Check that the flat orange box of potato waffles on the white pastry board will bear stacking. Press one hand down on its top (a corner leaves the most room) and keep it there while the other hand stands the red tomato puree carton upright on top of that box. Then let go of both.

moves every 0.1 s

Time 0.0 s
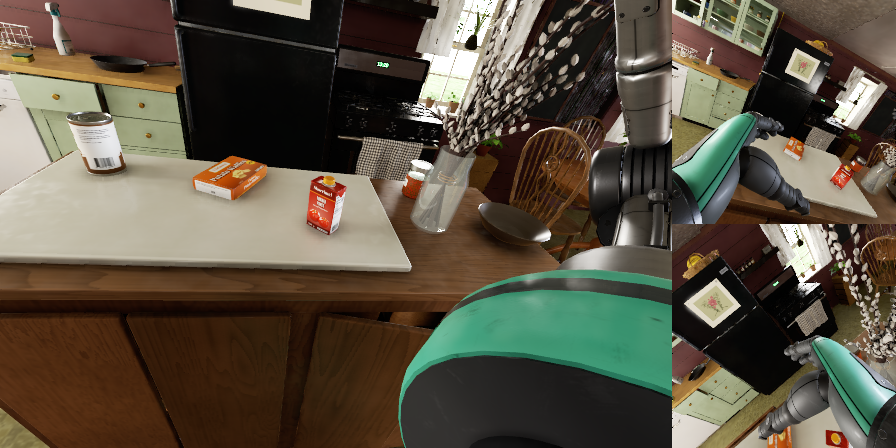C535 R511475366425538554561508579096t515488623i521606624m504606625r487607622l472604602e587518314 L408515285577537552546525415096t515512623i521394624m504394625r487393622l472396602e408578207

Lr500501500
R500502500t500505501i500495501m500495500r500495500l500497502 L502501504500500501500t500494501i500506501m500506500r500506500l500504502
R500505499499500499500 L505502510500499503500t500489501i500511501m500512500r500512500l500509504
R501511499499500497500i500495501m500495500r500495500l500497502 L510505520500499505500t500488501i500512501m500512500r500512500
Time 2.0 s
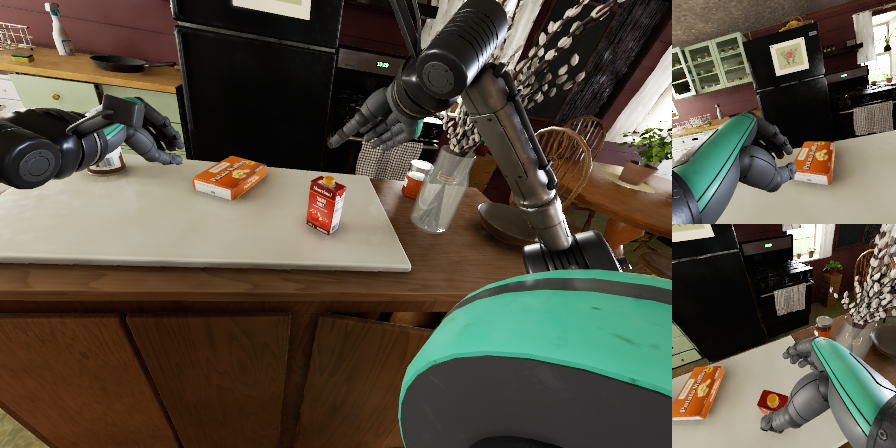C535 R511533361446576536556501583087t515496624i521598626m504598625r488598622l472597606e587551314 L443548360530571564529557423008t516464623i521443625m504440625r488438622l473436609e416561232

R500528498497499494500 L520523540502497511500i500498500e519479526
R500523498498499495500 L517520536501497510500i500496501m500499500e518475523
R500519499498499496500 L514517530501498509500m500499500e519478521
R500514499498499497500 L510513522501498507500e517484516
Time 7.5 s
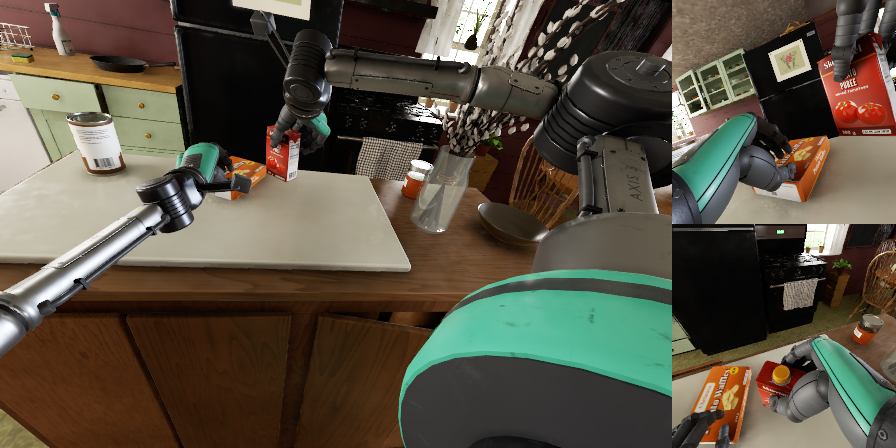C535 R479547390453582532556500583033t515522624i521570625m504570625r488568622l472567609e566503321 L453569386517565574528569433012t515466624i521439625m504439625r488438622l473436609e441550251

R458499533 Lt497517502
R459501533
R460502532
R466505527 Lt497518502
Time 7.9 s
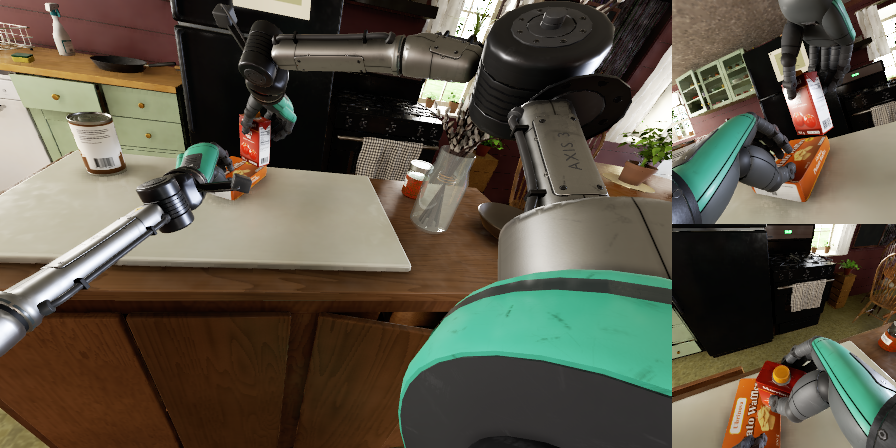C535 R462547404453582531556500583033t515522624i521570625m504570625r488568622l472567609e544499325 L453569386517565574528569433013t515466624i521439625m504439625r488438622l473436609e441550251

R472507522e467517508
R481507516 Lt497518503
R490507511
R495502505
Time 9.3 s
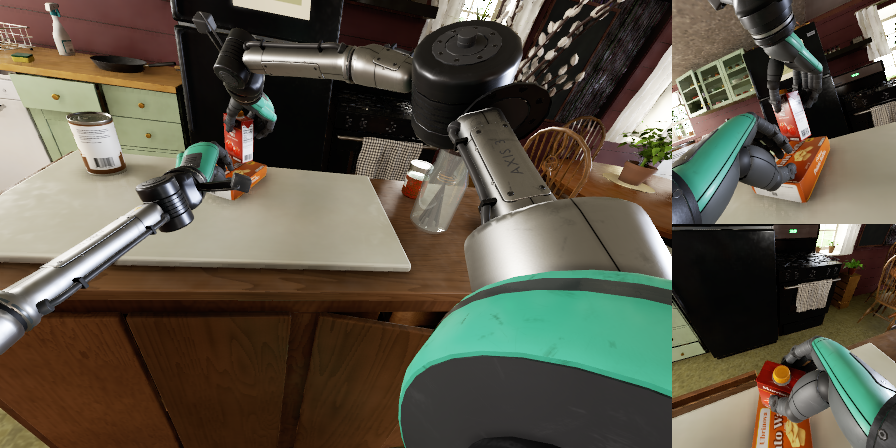C535 R453551412453582532556500583033t515522624i521570625m504570625r488568622l472567609e532505327 L453569386517565574528569433013t515467624i521439625m504439625r488438622l473436609e441550251

R502508502501500498500e501506503
R502509501e502508504
R501507501e503507503
R501506500 Lt497518502
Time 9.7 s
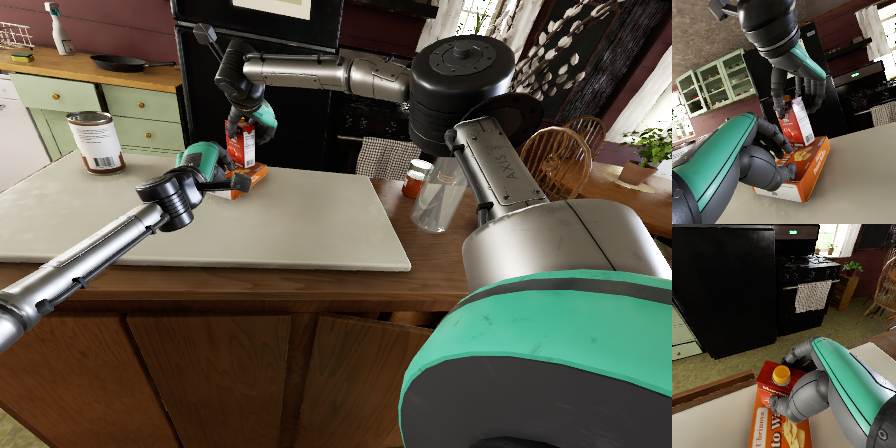C535 R453555412454583533556498583033t515522624i521570625m504570625r488568622l472567609e532508329 L453569386517565574528569433013t515467624i521439625m504439625r488438622l473436609e441550251

R500503500
R500502500
R500501500500500499500
Lt496518502
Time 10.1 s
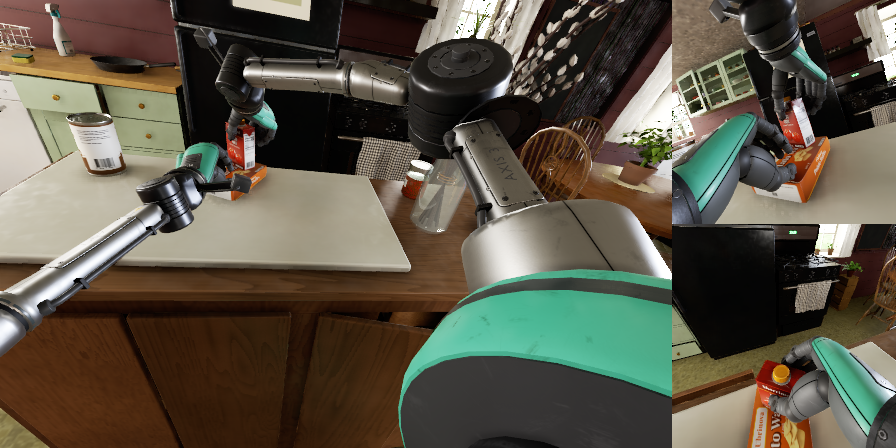C535 R453555412454583533556498583033t516522624i521570625m504570625r488568622l472567609e532508329 L453569386517565574528569433014t515467624i521439625m504439625r488438622l473436609e441550251

hold
R500502501t500512497i500494499m500497499r500499500
Rt500504500i500498500m500499500
Rt500499500i500501500m500501500r500501500l500501500 Lt497517502
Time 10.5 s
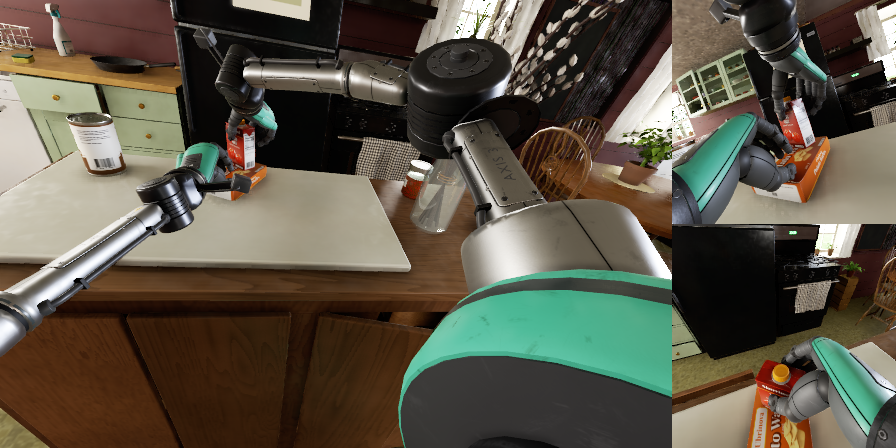C535 R453556412455583533556497583034t516522625i521571626m504571625r488568622l472567609e532508329 L453569387517565574528569433014t515467624i521439625m504439625r488438622l473436609e441550251

Rt500498500m500501500r500501500l500502500
R499501500t499498500i500501500m500502500r500502500l500503500
Rt499498500i500502500m500503500r500503500l500503500
Rt500495500i500506500m500505500r500508500l500507500
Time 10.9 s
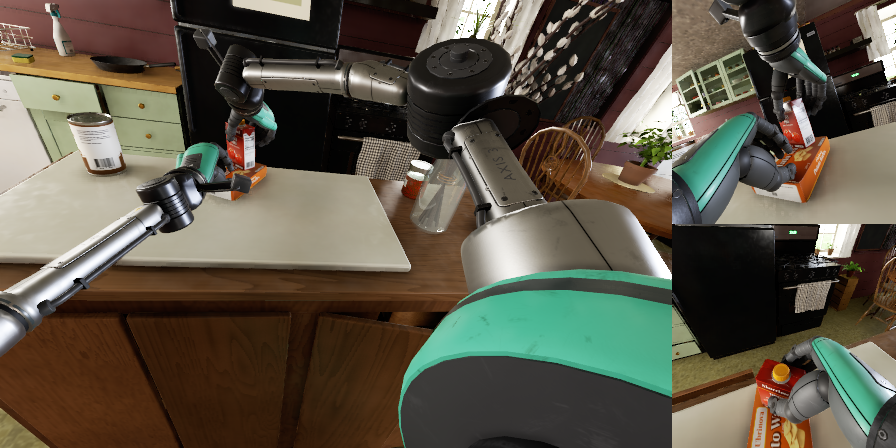C535 R453556412455583533556498583039t516519625i521573626m504574625r488571622l472570609e532508329 L453569386517565574528569433013t515467624i521439625m504439625r488438622l473436609e441550251

Rt500491500i500512500m500510500r500512500l500515500
Rt500491500m500510500r500512500l500516500
Rr500508500
hold
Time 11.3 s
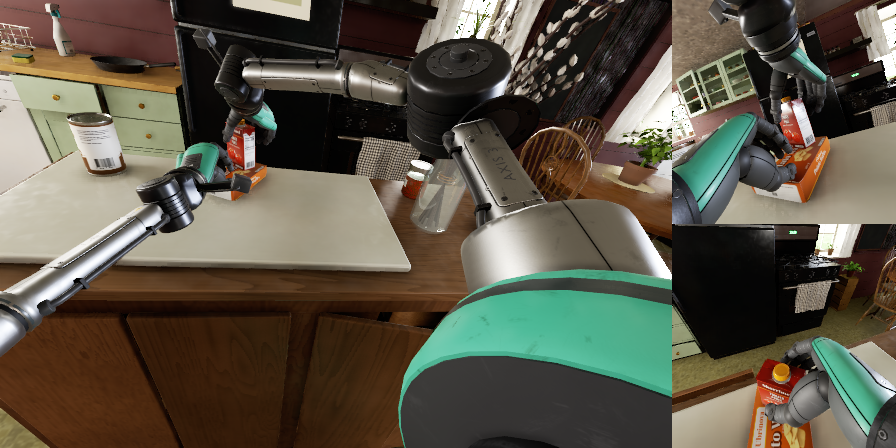C535 R453556412455583533556498583060t515510625i521584626m504584625r488584622l472587609e532508329 L453569386517565574528569433014t515467624i521439625m504439625r488438622l473436609e441550251

hold
hold
R502497499
R505492497
R509484495 L499501501t496516502
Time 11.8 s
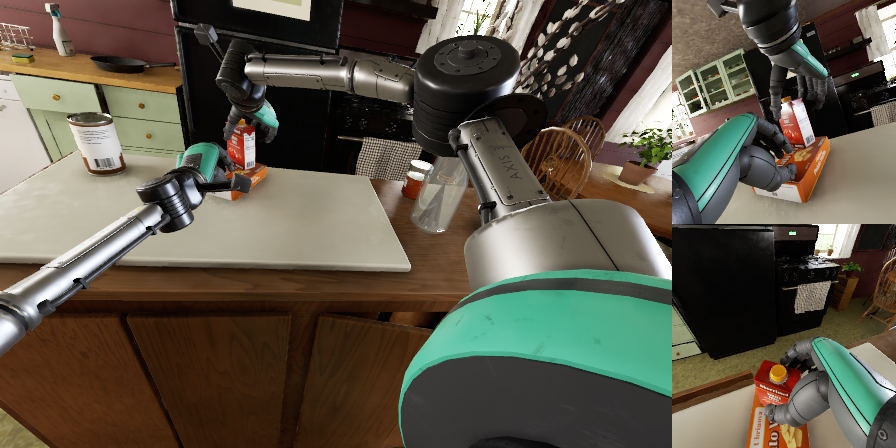C535 R454553411454583533556497583060t515509625i521584626m504584625r488585622l472587609e533507329 L453569386517565574528569433014t515468624i521439625m504439625r488438622l473436609e441550251

R513478493 L499498501
R516469490 L499493500e494491500
R518462487 L499487498t497513501e488488498
R518459487 L497475492t498509500e478484494
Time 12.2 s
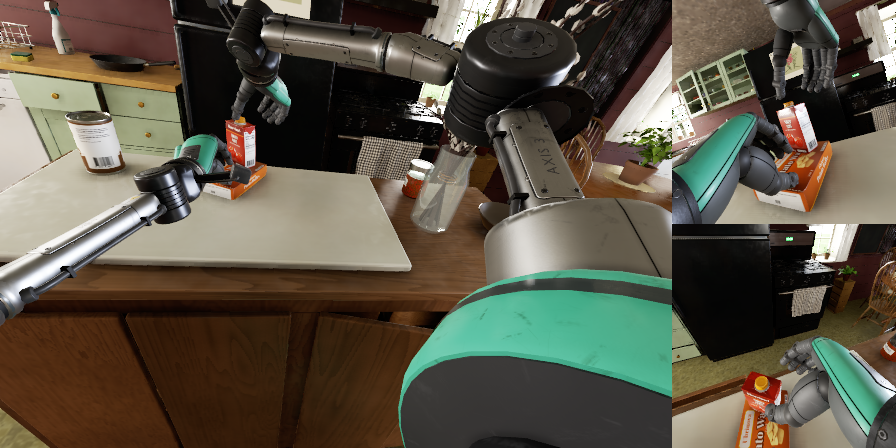C535 R461539406454583533556498583060t515509625i521584626m504584625r488585622l472587609e542502326 L453564386517566573528568433027t512481626i521439625m504439625r488438622l473436609e439547251

R516461488 L497464486t501496499e470480490
R512470491 L496461478t503488499e463478484
R508481494 L495465473t503487499e462481481
R503491498 L495474477500500500500e471485484
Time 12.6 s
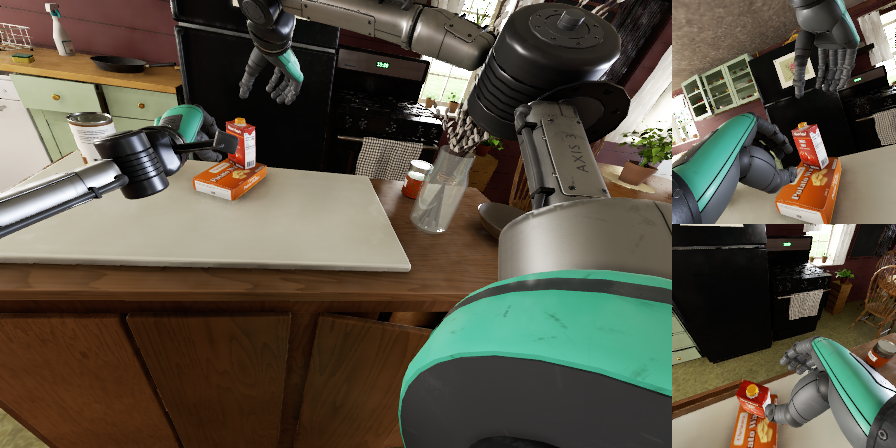C535 R466528403454583533556498583060t515509625i521584626m504584625r488585622l472587609e548499324 L450549377516566574528568433017t514470625i521439625m504439625r488438622l473436609e424539245

L496484484e481490488
R500500500 L499493492
hold
hold
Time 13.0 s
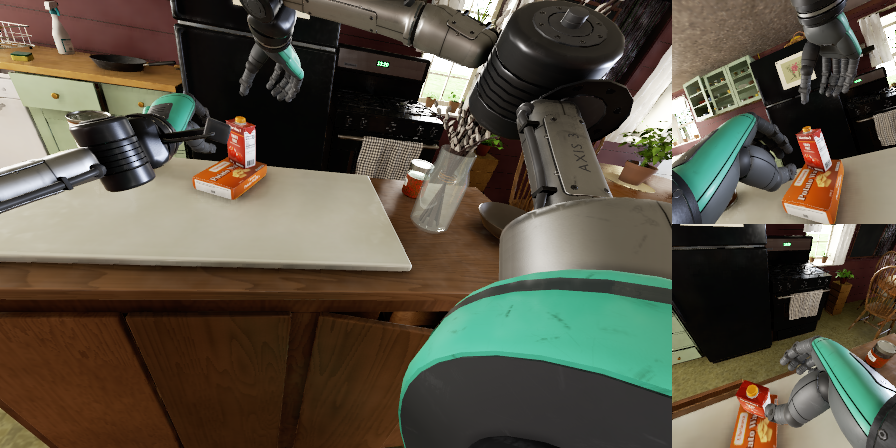C535 R466528403454583533556498583060t515509625i521584626m504584625r488585622l472587609e548499324 L450546373516566573528568433014t515468625i521439625m504439625r488438622l473436609e419536242

hold
hold
hold
hold
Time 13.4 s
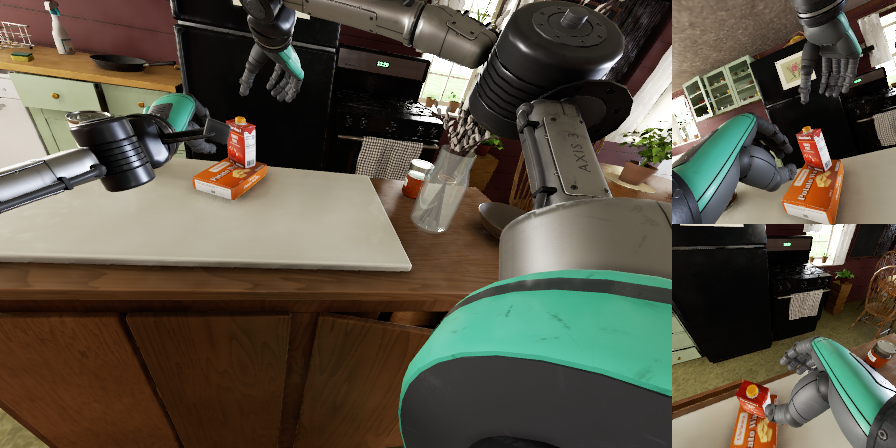C535 R466528403454583533556498583060t515509625i521584626m504584625r488585622l472587609e548499324 L450547373516566573528568433014t515468625i521439625m504439625r488438622l473436609e419536242

R500500499
hold
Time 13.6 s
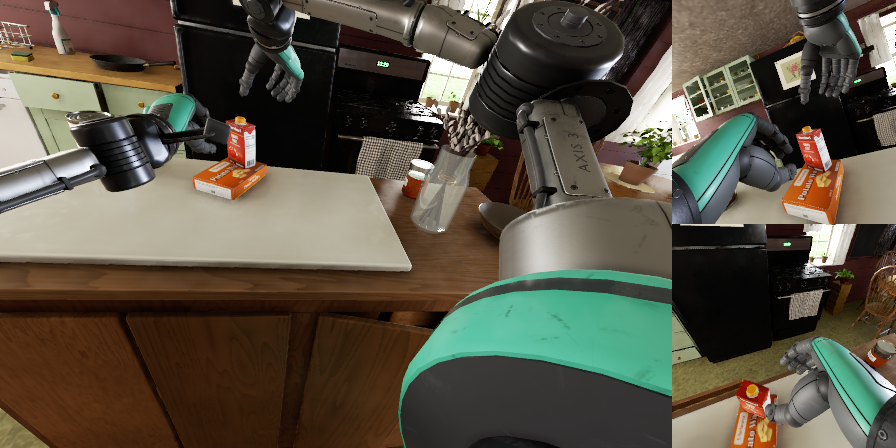C535 R466528403454583533556498583060t515509625i521584626m504584625r488585622l472587609e548499324 L450547373516566573528568433014t515468625i521439625m504439625r488438622l473436609e419536242

hold
R500500500
hold
hold
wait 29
done
